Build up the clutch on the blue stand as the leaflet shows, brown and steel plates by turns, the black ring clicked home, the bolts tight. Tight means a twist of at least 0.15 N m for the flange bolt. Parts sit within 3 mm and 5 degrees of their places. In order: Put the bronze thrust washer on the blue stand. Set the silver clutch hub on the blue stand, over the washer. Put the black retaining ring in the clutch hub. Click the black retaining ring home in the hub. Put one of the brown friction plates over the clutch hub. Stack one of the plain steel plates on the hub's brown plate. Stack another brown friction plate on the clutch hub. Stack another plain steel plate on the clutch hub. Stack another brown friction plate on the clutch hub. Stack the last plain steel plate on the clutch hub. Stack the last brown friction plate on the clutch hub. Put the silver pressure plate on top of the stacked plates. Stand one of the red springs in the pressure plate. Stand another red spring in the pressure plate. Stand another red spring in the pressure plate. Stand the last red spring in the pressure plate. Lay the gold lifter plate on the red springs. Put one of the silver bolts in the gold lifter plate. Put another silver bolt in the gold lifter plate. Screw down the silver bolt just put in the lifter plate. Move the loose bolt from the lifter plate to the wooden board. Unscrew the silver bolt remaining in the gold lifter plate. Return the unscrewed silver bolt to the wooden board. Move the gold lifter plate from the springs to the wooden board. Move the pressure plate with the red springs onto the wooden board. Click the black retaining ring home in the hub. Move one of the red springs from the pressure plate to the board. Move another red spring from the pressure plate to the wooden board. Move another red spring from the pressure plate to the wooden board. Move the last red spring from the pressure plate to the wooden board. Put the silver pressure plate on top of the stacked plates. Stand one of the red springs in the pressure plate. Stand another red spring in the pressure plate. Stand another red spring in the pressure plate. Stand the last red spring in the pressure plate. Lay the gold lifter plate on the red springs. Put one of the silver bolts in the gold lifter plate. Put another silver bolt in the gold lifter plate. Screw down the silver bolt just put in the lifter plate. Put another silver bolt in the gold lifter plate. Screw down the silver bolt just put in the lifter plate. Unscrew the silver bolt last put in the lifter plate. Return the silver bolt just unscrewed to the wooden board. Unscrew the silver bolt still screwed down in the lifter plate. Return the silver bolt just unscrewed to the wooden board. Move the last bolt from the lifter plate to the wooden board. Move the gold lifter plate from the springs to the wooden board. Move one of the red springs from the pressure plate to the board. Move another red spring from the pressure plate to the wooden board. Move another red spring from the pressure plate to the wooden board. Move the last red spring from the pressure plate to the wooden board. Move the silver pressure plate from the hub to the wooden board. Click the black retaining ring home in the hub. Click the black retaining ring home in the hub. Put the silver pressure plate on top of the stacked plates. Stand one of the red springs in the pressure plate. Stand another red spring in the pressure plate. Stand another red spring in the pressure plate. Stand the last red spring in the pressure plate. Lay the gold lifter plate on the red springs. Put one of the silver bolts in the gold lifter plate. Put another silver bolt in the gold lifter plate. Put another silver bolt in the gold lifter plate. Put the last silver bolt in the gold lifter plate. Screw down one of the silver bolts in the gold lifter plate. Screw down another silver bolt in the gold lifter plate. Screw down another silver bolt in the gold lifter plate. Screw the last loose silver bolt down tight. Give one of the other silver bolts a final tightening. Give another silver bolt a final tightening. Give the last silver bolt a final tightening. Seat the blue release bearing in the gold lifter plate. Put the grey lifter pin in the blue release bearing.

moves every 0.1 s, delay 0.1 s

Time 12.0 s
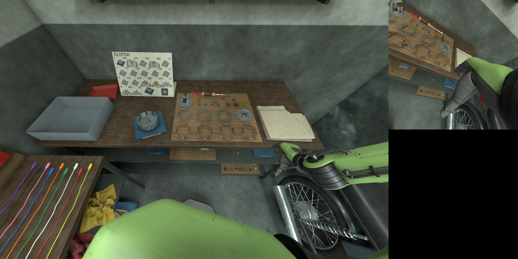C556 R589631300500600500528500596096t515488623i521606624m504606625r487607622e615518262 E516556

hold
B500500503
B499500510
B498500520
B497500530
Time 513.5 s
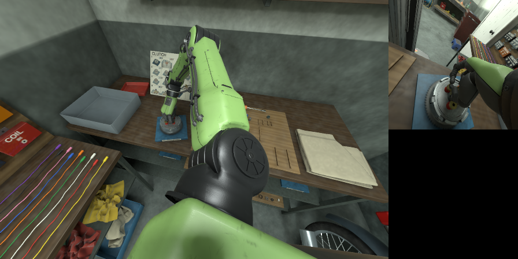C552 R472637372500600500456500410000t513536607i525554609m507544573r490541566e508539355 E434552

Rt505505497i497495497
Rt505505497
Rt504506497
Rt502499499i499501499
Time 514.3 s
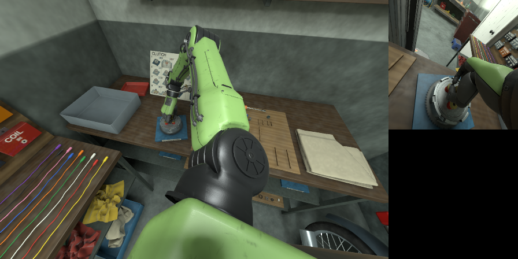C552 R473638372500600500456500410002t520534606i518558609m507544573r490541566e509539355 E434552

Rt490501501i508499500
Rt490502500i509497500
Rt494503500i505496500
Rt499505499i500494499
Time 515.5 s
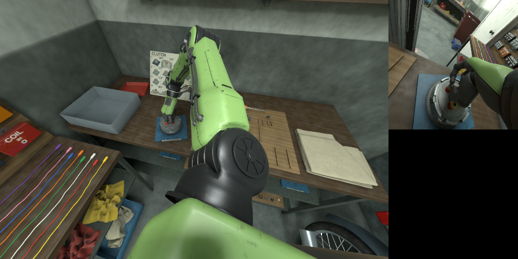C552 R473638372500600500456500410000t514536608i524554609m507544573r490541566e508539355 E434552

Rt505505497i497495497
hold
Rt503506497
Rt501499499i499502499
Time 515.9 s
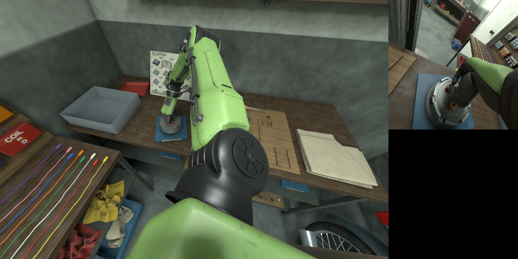C552 R473638372500600500456500410000t519535607i519555609m507544573r490541566e508539355 E434552

Rt501497499i499505500
Rt500497499i499505500
Rt497498500i503504500
Rt492500500i507500500
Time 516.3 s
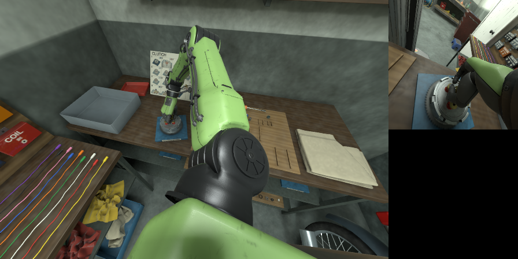C552 R473638372500600500456500410003t520533606i518559609m507544573r490541566e509539355 E434552

Rt489501500i509497500
Rt491502500i506496500
Rt497504500i502495499
Rt503506499i498493498
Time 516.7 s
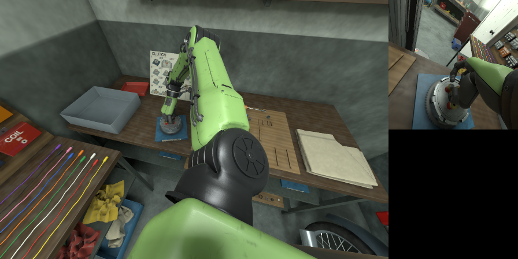C552 R473638372500600500456500410002t510534606i527557609m507544573r490541566e509539355 E434552

Rt506508498i496492497
Rt505505499i496494498
Rt505504499
Rt505504498
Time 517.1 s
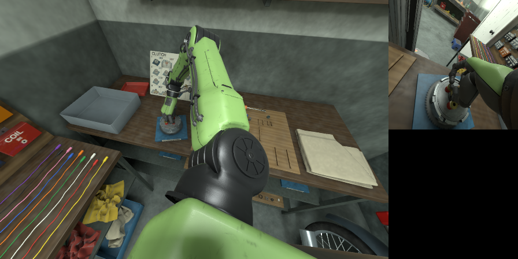C552 R473638372500600500456500410000t511537607i526553608m507544573r490541566e509539355 E434552

Rt506504498i496496497
Rt506504497
Rt506505497i496496497
Rt505505497i497495497
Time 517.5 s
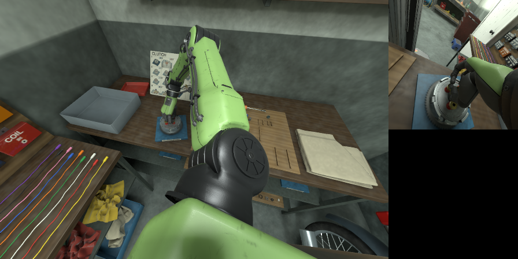C552 R472638372500600500456500410000t515536607i523554609m507544573r490541566e509539355 E434552

Rt505505497
hold
Rt502499499i499501499
Rt502498499i499504499
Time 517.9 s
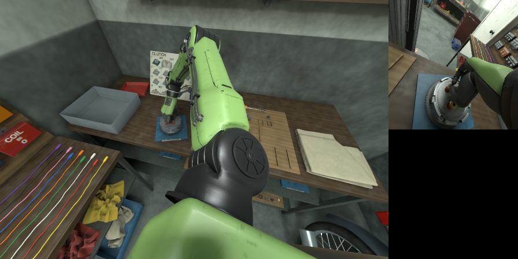C552 R473638372500600500456500410000t518535607i519555609m507544573r490541566e509539355 E434552

Rt502497499i499505499
Rt498497500i501504500
Rt493499500i505501500
Rt490501500i509498500
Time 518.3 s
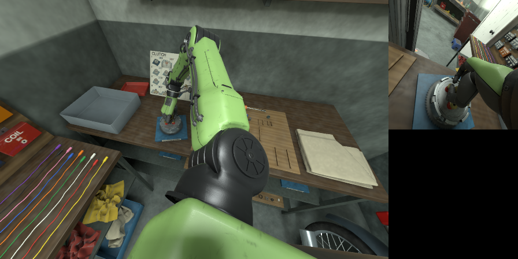C552 R473638372500600500456500410004t520532606i519559608m507544573r490541566e508539355 E434552

Rt490502500i508497500
Rt495503500i504496500
Rt500505499i498494499
Rt505508499i496492498
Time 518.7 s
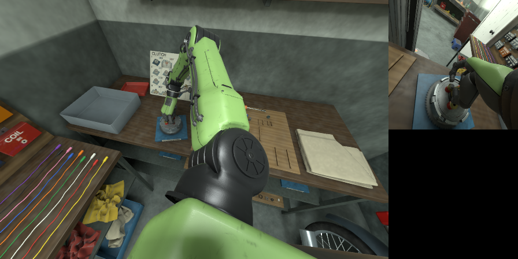C552 R473638372500600500456500410001t509534606i528557608m507544573r490541566e509539355 E434552

Rt506506499i496493498
hold
Rt505504498i496495497
Rt506504498i496496497
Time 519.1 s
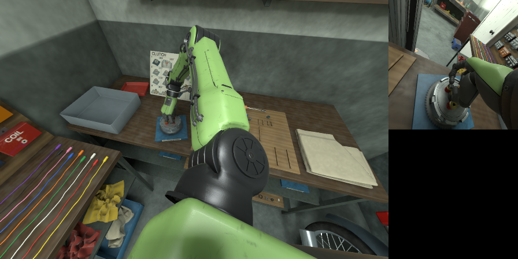C552 R472637372500600500456500410000t511537607i526553609m507544573r490541566e508539355 E434552

Ri495496496
Rt506505497
Rt505505497
Rt505505497i498495497
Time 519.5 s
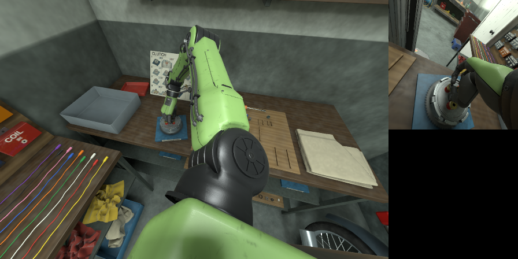C552 R473638372500600500456500410000t515536607i522555609m507544573r490541566e509539355 E434552

hold
Rt502499499i498500500
Rt502498499i499503500
Rt502497499i499505500
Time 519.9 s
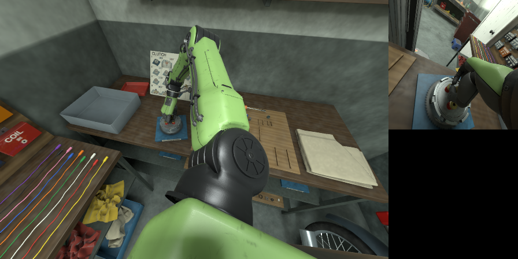C552 R473638372500600500456500410000t519535607i519555609m507544573r490541566e509539355 E434552

Rt500497500i500505500
Rt496499500i504502500
Rt491500500i508499500
Rt489502500i509497500
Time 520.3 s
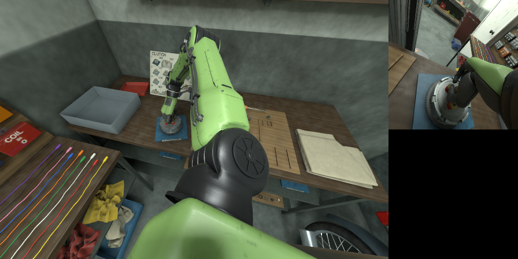C552 R473638372500600500456500410005t519532606i519560609m507544573r490541566e509539355 E434552

Rt492502500i505496499
Rt498504500i500495499
Rt504507499i497493498
Rt506508499i496492498
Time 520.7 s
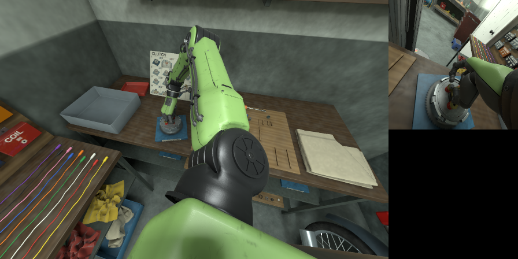C552 R473638372500600500456500410000t509535606i527556608m507544573r490541566e509539355 E434552

Rt505505499i497495498
hold
Rt505504498i496496497
Rt506504497
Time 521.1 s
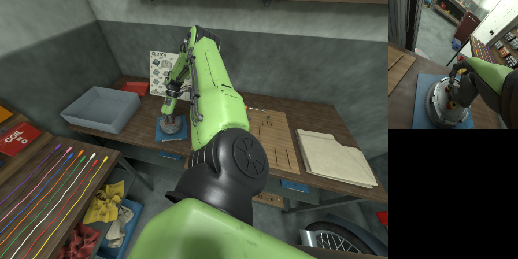C552 R472637372500600500456500410000t511537607i526553609m507544573r490541566e508539355 E434552

Rt507504497i496495497
Ri496495497
Rt505505497
Rt504506497i498495497
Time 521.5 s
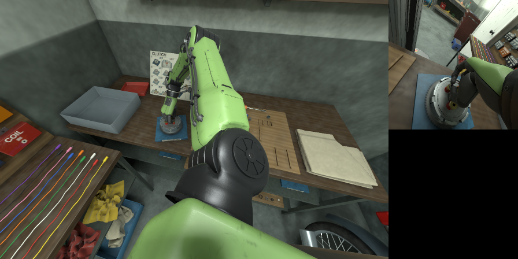C552 R473638372500600500456500410000t516536607i522554609m507544573r490541566e509539355 E434552

Rt504506497
Rt502499499i499502499
Rt502498499i499505499
Rt501497499
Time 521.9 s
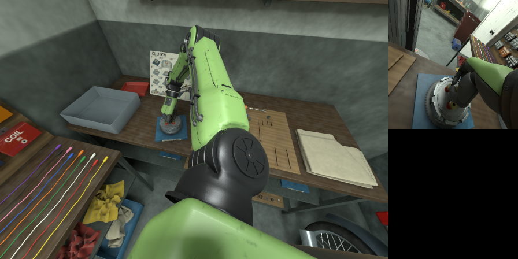C552 R473638372500600500456500410000t519535607i519555609m507544573r490541566e509539355 E434552

Rt498497500i502504500
Rt493499500i506500500
R500500500t489501500i509498500
Rt490502500i507497500
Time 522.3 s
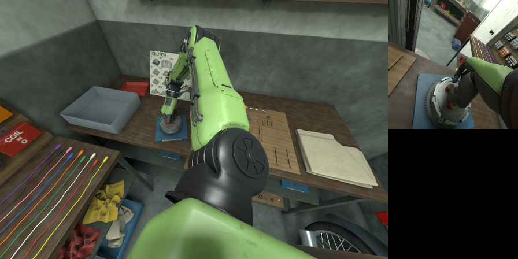C552 R473638372500600500456500410005t517532606i521560608m507544573r490541566e509539355 E434552

Rt496504500i503495500
Rt501506500i498493499
Rt504508499i496492498
Rt505506499i496494498
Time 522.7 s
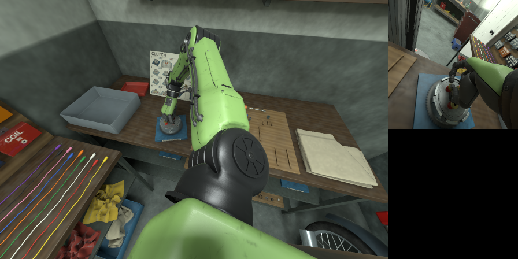C552 R473638372500600500456500410000t510536607i527554608m507544573r490541566e508539355 E434552

hold
Rt504504498
Rt504504497i496496497
Rt505504497
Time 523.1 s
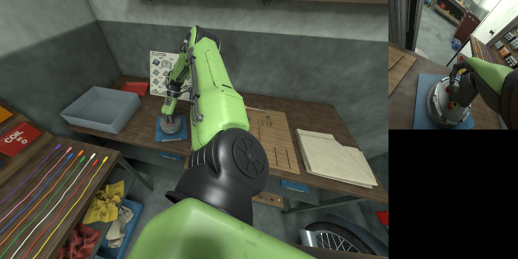C552 R473638372500600500456500410000t513537608i525553609m507544573r490541566e508539355 E434552

Rt505504497i496496497
Rt505505497
Rt504505497i498495497
Rt503506497
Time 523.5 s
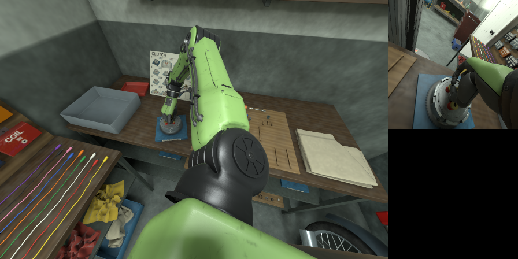C552 R473638372500600500456500410000t518535607i521555609m507544573r490541566e509539355 E434552

Rt501499499i498501499
Rt501498499i499503499
Rt501497499i499505499
Rt499497500i501504500
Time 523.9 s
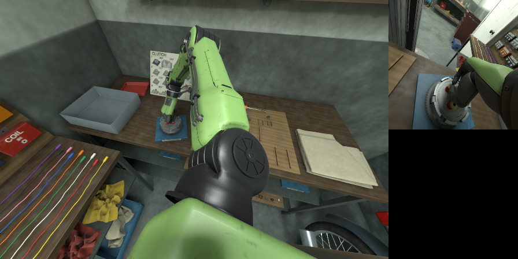C552 R473638372500600500456500410000t519535606i519556608m507544573r490541566e509539355 E434552

Rt495499500i505502500
Rt490500500i508498500
Rt490502500i508497500
Rt493503500i504496500
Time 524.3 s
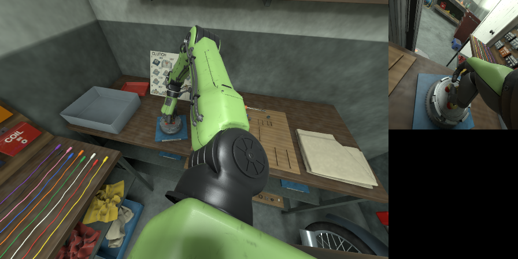C552 R473638372500600500456500410004t515533606i523560608m507544573r490541566e509539355 E434552

Rt500505500i500494499
Rt504507499i496492498
Rt505507499i495492498
Rt505504499i497495498
